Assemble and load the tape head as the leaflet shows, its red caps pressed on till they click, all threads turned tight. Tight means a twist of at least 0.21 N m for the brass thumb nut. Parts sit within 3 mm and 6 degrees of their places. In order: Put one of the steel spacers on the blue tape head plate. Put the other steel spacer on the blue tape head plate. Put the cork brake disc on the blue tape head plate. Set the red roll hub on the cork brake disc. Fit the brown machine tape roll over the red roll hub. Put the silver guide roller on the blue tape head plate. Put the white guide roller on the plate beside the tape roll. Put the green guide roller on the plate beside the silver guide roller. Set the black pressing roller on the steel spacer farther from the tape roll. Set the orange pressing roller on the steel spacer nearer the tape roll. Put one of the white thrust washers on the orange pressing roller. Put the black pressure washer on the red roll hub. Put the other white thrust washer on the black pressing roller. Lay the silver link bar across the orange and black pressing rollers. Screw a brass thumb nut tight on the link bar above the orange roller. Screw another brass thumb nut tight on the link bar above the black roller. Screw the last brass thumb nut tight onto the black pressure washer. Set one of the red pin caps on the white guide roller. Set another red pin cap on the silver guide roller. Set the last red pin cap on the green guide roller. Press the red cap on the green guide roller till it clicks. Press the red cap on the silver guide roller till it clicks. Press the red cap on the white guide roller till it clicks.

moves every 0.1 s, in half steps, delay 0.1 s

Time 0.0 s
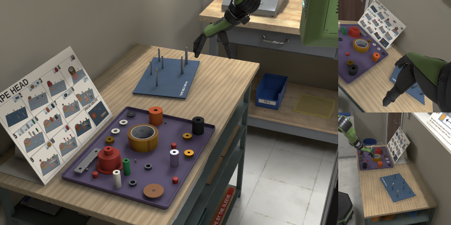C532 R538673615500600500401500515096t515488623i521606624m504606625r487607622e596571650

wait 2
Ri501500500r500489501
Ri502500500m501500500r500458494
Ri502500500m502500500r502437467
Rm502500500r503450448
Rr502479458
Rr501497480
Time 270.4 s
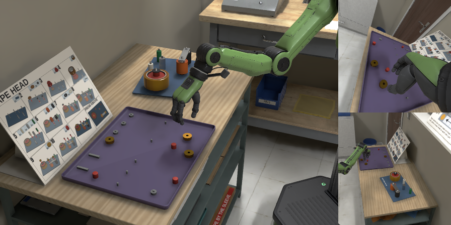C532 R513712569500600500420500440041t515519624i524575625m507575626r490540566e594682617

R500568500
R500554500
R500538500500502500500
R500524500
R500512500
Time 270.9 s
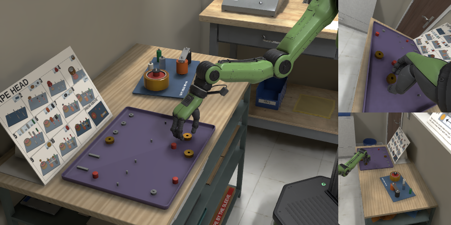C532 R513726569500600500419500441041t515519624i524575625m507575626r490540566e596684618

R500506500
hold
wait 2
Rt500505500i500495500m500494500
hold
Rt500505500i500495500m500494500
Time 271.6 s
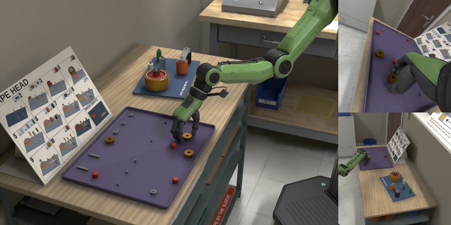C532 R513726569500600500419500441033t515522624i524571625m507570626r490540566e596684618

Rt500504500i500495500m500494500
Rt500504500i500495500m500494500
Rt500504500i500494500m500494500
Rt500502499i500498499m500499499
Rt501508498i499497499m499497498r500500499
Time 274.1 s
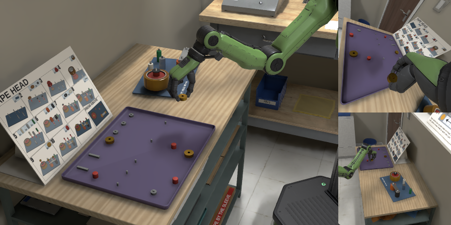C532 R508700600500600500405500468024t515526624i524566625m506564625r490542556e591686633

R482494606500536500500
R484498605500536500500
R483500604502534499500
R485502603502534499500
R484502601500536500500
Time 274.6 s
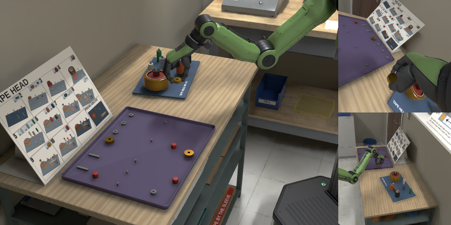C532 R505699625500600500400500497024t515526624i524566625m506564625r490542556e589687650

R486502594500534500500
R489502582500528500500
R492502566502522499500
R493502548502516499500
R495502532500510500500
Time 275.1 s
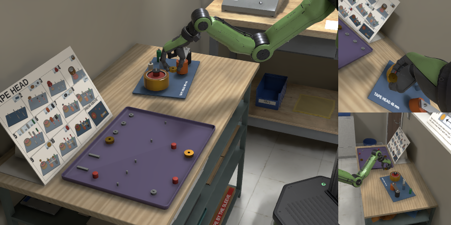C532 R501700648501600500403501525024t515526624i524566625m506564625r490542556e587686661

R497502520501506502500
R500502511501504502500
hold
hold
hold
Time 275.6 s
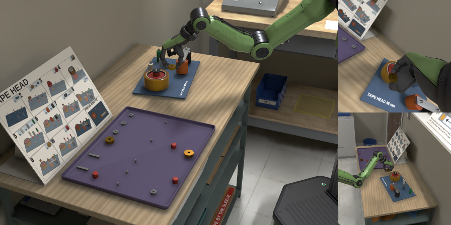C532 R501700651500600500404500528024t515526624i524566625m506564625r490542556e588686663

hold
B500500499
B500500489
R500500500 B500500472
R501500504 B500500454
B500500445
R501498502 B500500444
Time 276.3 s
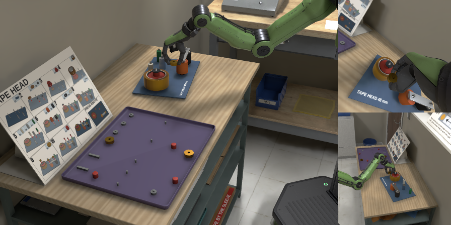C532 R506701672500600500408500539024t515526624i524566625m506564625r490542556e594686674

B500500454
B500500471
hold
R499500496
Rt502513497r499501499
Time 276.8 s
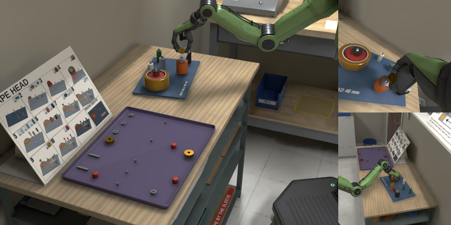C532 R512701688500600500412500548024t515526624i524566625m506564625r490542556e599686682

hold
hold
hold
hold
R499504498
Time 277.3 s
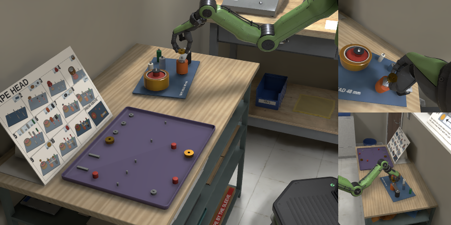C532 R511701688500600500412500547024t515526624i524566625m506564625r489543555e599686681

R501508497
R501508497
R499504498
R499504498
hold
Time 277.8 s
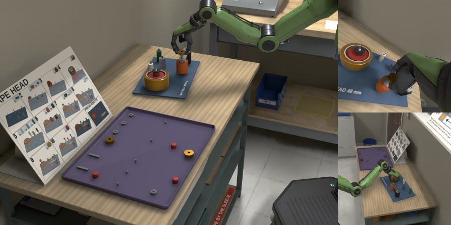C532 R511702687500600500412500547024t515526624i524566625m506564625r489543555e600687681

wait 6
R500500500500500500500
hold
hold
hold
R503500501
R503504501
R503506501501500497500
R501510502
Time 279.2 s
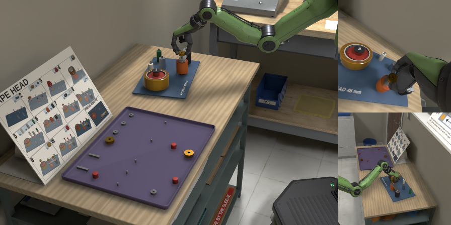C532 R512703688500600500412500547024t515526624i524566625m506564625r489543555e600687681

R500510500500500500500
R500510500
R500506500
hold
hold
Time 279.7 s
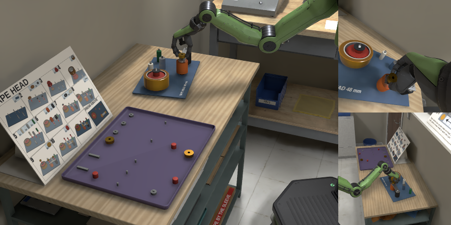C532 R512705688500600500412500547024t515526624i524566625m506564625r489543555e601688681

R493500494500496500500t501510498i499494499m500496499
R485498489500494500500t500504500i500498500m500499500
R479498485500492500500t501500500i500501500m500501500
R469500482500492500500t502500500i500504500m500503500
R458500491501492502500t503501499i500505500m500504500
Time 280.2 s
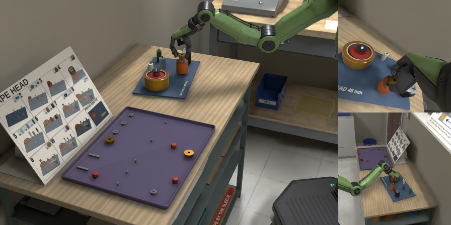C532 R508705685501600500410501543032t513519625i524567625m506565625r489543555e598686679

R454500508t502503499i500504500m500503500
R466500533500504500500t500505499
R486500551500512500500t498506499
R517500554501518502500t494506499
R542502541500518500500
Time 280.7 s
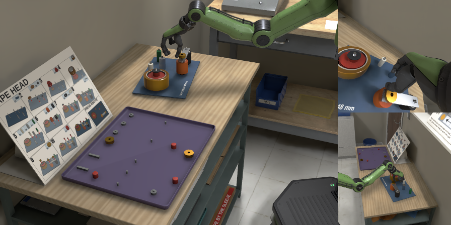C532 R503705694500600500413500550024t520530622i524571625m506568625r489543555e594681681

R552504507t489496500
R544504470500496500500t493492501
R513502447500486500500t496492501
R482502445500480500500t500493501
R457500468500484500500t504497501
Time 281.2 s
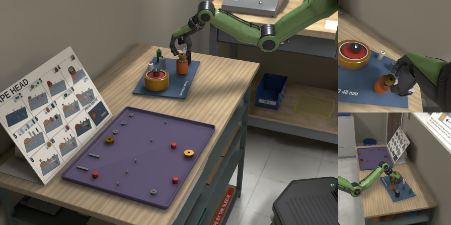C532 R509706687500600500410500544036t507518623i524571625m506568625r489543555e599686680

R446500494500490500500t507502501
R458500525500502500500t507509500
R482500552500512500500t503515499
R515500559501518502500t498515499
R539502545501516502500t494512499
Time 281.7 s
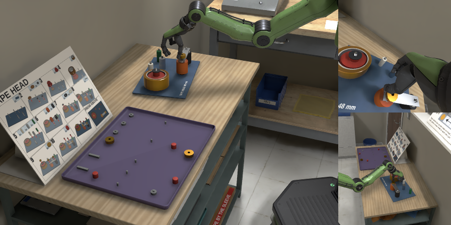C532 R503705693500600500413500549024t526530623i524571625m506568625r489543555e595681681

R552502512t489502500
R545502473501498497500t489494501
R515504447499486498500t491488502
R483504440500480500500t496486502
R458502459500484500500t503489502
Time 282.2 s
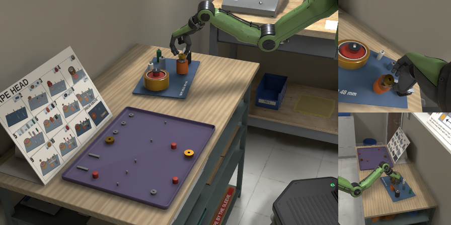C532 R509706688500600500410500544034t503521623i524571625m506568625r489543555e599686680

R444500490500490500500t508498501
R456500526500502500500t511507501
R479502551501512502500t508516500
R513502559501518502500t501519499
R540502547500518500500t495517499
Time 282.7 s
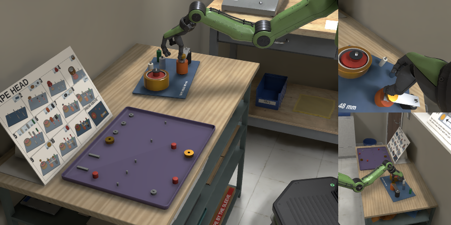C532 R502706691500600499412500548036t531518624i524571625m506568625r489543555e595681681

R550502517t486511499
R549500483502498499500t481498501
R536502460502490499500t486487503
R515502451501486497500t491481504
R501504465t497482503
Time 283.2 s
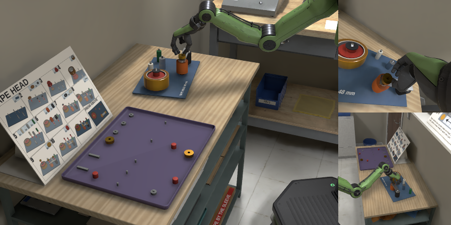C532 R512706689500600500412500548026t509529622i524571625m506568625r489543555e601688682

R496502484500496500500t501488502
Rt504497501m500503500r500499502
Rt506502501
R500498500t505504500r500499504
Rr501499505
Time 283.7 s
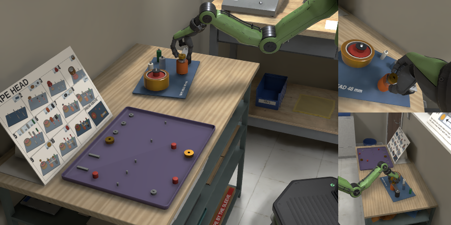C532 R512706687500600500411500546034t515522624i524571625m506571625r489542559e601688681

Rr501498506
Rr500499505
Rr500499504
hold
hold
R495500498
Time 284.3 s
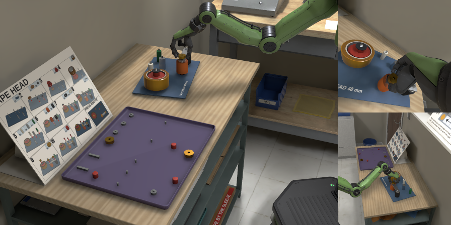C532 R511706687500600500411500546033t515522624i524571625m506571625r490540566e601688681

R487498494500496500500
R480498488500494500500
R475500486500492500500t500502500
R464502495500492500500
R456500509t500505500
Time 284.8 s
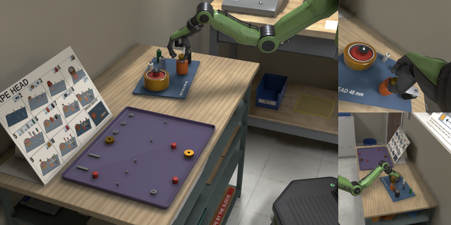C532 R507706685500600500409500542037t515519625i524571625m506571625r490540566e597685678

R466500533500504500500t499507500
R487502553500512500500
R519502553500518500500t494505499
R543502539500518500500t492502499
R552504505t493497500
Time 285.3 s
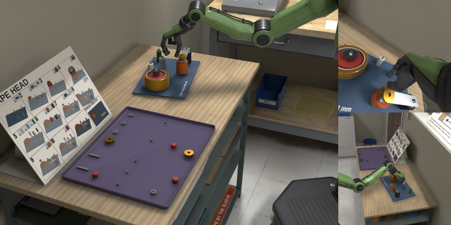C532 R503706694500600500413500549025t518530624i524571625m506571625r490540566e596682683

R545504473500498500500t495494501
R522502463500492500500t499493501
R501500470500490500500t502492501
R486500471500490500500t505494501
R476500471500488500500t507497501
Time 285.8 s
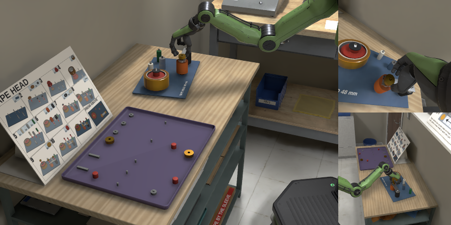C532 R510706689500600500412500547035t507521624i524571625m506571625r490540566e600687681

R468500478500490500500t509502500
R470500488500494500500t509506500
R499500492t506510499
R534500493500502500500t502509499
R549500519500512500500t500505500
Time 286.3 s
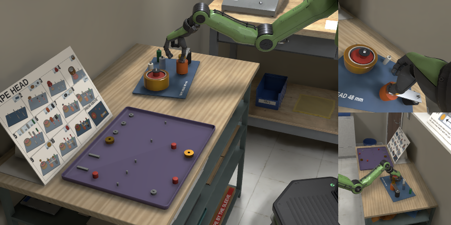C532 R507707684501600500409500541034t518521624i524571625m506571625r490540566e599687678

R541498548500522500500t498501500
R508500546500518500500t497499500
R478502526500504500500
R479500495500494500500
R491498471500490500500
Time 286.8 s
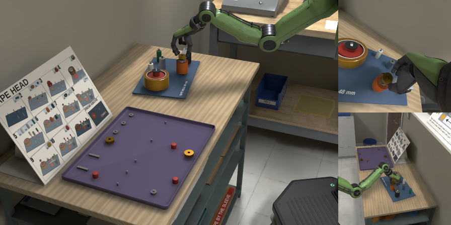C532 R510707692500600500414500550035t513520624i524571625m506571625r490540566e600686683

R489498466500488500500
R479498468500488500500t506504500
R468500478500490500500t507506500
R470500488t507510500
R499500492501498502500t504512499
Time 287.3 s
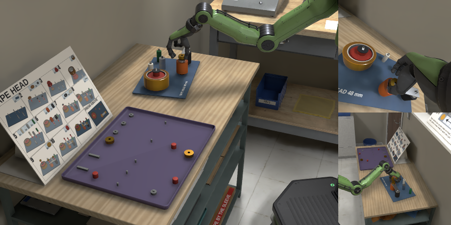C532 R506706685501600500409501542040t516516625i524571625m506571625r490540566e596684678

R531498492501500502500t501511499
R548500518500512500500
R541498548500522500500t498501500
R508500546500516500500t496498500
R478502526t496497500
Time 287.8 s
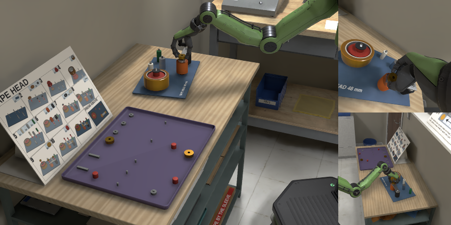C532 R513706691500600500414500551030t517526624i524571625m506571625r490540566e602688683

R479502495499496498500t498497500
R489498472502490499500
R488500464504480499500
R477498464507472497500t506503500
R466498473509470496500t507506499
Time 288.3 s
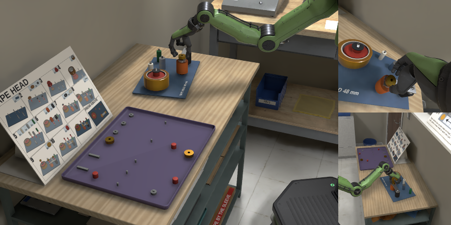C532 R508706687502600503408501539040t510516625i524571625m506571625r490540566e598686679

R467500481512472497500t508510499
R497500482512476497500t505513499
R529502480512478497500t501512499
R535500490512482497500t499507499
R522498506512486497500t497499500
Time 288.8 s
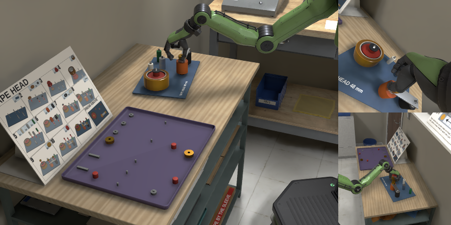C532 R509707682503599514402500520029t518527624i524571625m506571625r490540566e599688677

R512500519512490497500t497496501
R507504523510492498500
R504502516506496500500t499497500
Rt499499500
R501498502
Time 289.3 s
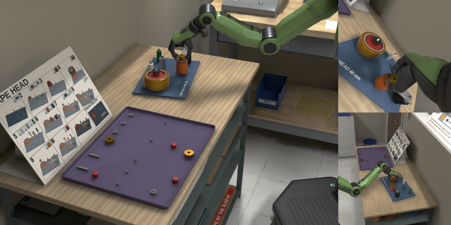C532 R511707687503597522401500513033t516523624i524571625m506571625r490540566e601689679

hold
R500500500
hold
hold
Rt500506500i500495500m500495500
hold
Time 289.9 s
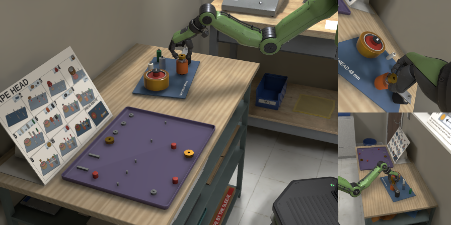C532 R511707687503597522401500513029t515524625i524568625m506568625r490540566e601688679

Rt500503500i500495500m500495500
Ri500499500m500499500
Rt501513497i499495499m500495498r500500499
Rt502525493i498490497m500490496r500500497
Rt503532488i498486495m499486494
Rr500500497
Ri498485495m499485494r500500497
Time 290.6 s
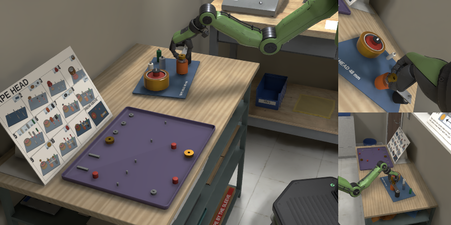C532 R512707687503597522401500513024t516527624i523566625m506566625r490540563e601689679

hold
Rr500500497
hold
Rr500501497
R498498501496506501500
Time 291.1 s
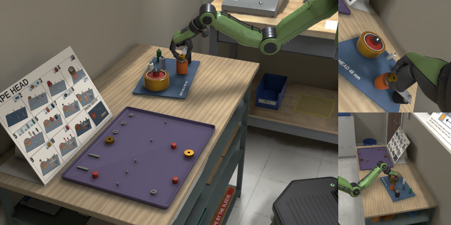C532 R512707687503598522401500513023t516527624i523566625m505565625r490541558e601689679

R497498503488518503500
R498500505483528505500t502530489r500501499
R498498505481532506500
R500498504481532506500
R500500506481532507500t505531489r500501499
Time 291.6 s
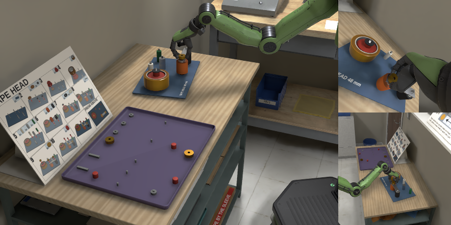C532 R511707687503600507406500535023t512527624i524565625m505565625r490542556e600688680

R500500506482532509500
R502500506482532509500
R502500506486524508500t508531489i498487496m500487495
R500500504493512503500
R499500503498504501500
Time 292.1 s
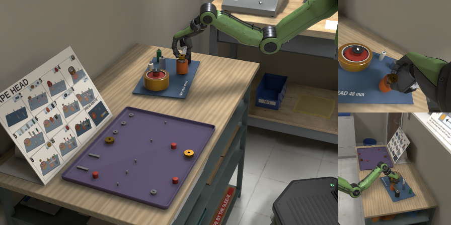C532 R511707687497600494416500555023t511527624i524564625m505565625r490543556e602688681

hold
Rt510531488
hold
hold
hold
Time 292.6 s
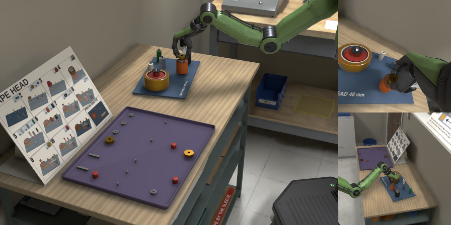C532 R511707687496600494416500555023t512527624i524565625m505565625r490543556e602688681

R501500502497508503500
R501500504491514506500
R501500504490516506500t509531489i497486495
R501500504490516508500
R501500504490518508500
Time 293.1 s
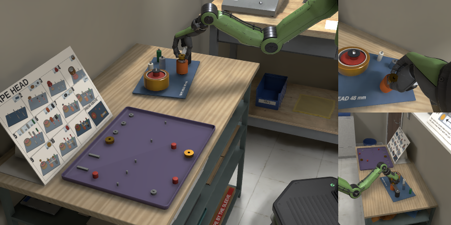C532 R512707687491599489423500563023t512527624i524565625m505565625r490543556e603690682

R501500504488518509500
R501500504489518511500t510531488
R503500503491516510500
hold
R501502502498504501500
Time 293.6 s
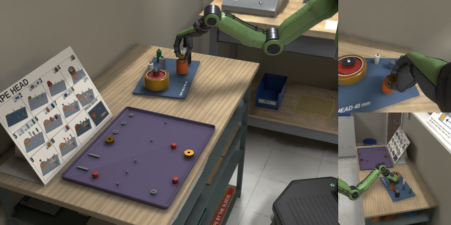C532 R512706687481597483431500573023t512527624i524565625m506565625r490543556e605691683

hold
Rt511531488i497485495
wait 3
R501502502492512507500
R503502503488520513500t512531488
R503502503491514510500
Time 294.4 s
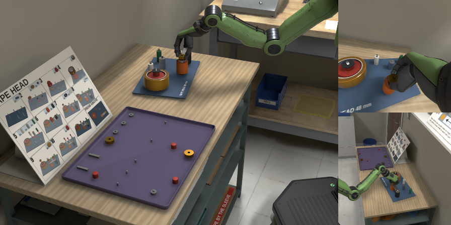C532 R512706687474595480437500577023t513527624i523565626m506566624r490543556e607692684

hold
R501502502498504501500
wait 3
Rt513532487i498484494
hold
hold
Rt507517496i498492498m500493498
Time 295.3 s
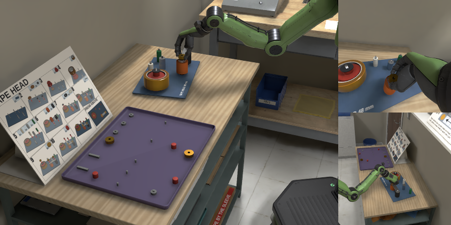C532 R512706687474594479437500578024t513527624i524566626m506566624r490543556e608693684

R501504502t499500500i499500500m500499500
Rt500498500i499502500m500501500
R501502502500500500500t500498500i500503500m500503500
R500502500509490494500t501497500i500503500m500504501
R497500497515478490500t501494500i500505500m500507501r500499502
R494500496519472488500t502496500m500508501r500499505
R496500495520472490500t502499500m500508501r500499505
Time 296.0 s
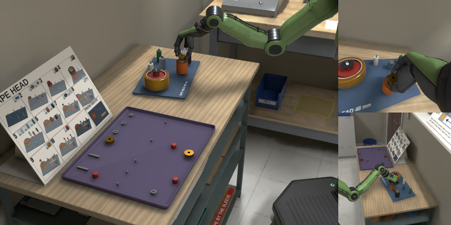C532 R512707687480597484430497571035t513521625i524571626m506571625r490542557e606692684

R496498495520472490500m500502501r500499506
R496498495520472490500m500498500r500499505
R498498494520472490500m500496500r500499504
R499500496519472488500
R497500497519472488500m500499500r500500501
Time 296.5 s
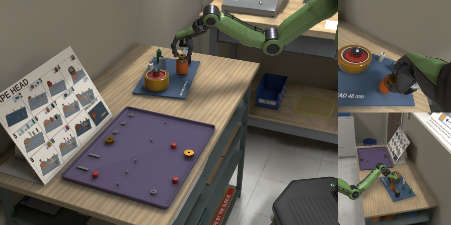C532 R511707687494600500412494547037t514521625i524573626m506572625r490540565e604690682

R497500497520470490500r500500501
R499498496520470490500
R499498496519472488500
R499500496519472488500
R499502496518472491500
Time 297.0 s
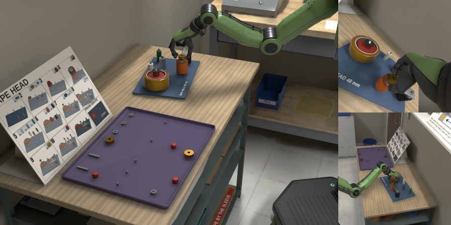C532 R511706687501599516403498523037t514521625i524573626m506572625r490540566e601689680

R499500498510484494500
hold
R500498500500500500500
hold
hold
Rt501505500i500495500m500496500
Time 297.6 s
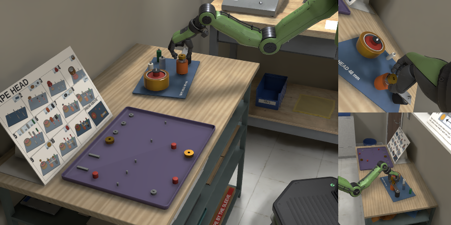C532 R511706687503597522401500513036t514521625i524573626m506572625r490540566e601688679

Ri500494500m500495500
Rt500505500i500494500m500495500
Rt500500499i500493500m500495500
Rt500499500i500493500m500495500
Ri500499499m500495500
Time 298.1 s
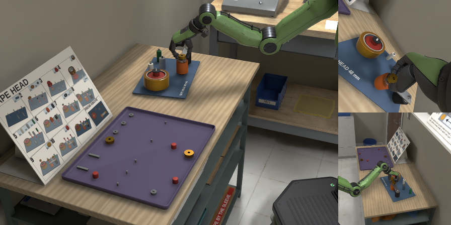C532 R511706687503597522401500513027t515523624i524565626m506565626r490540566e601688679

R502502499t501506499i499495498m500498499
Rt502519495i499490497m500494497r500500498
Rt502523494i498487497m500491496r500500497
Ri498487496r500500497
Rr500500497
